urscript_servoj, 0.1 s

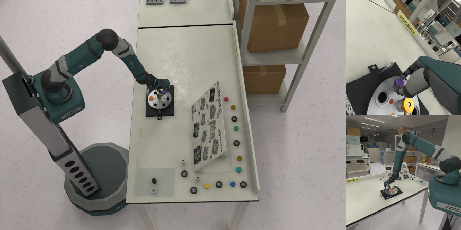R joints 13 57 109 -23 0, 588 -104 944, -1 0 -100, 98 -22 0, 13, tips 16 27 124, 15 64 125, 7 45 63. Torso joints 854. Base. Camera 78 -1154 2565, 24 46 -85, 84 -54 -6
servoj([0.2229, 1.0020, 1.9037, -0.4049, -0.0019])
rq_move(222)
set_thumb([0.016, 0.027, 0.124])
set_index([0.015, 0.064, 0.125])
set_middle([0.007, 0.045, 0.063])
set_torso([0.854])
set_base([0.000, 0.000, 0.0000])

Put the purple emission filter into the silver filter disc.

servoj([0.2181, 1.0049, 1.9036, -0.4084, 0.0017])
rq_move(255)
set_thumb([0.017, 0.037, 0.122])
set_index([0.016, 0.055, 0.123])
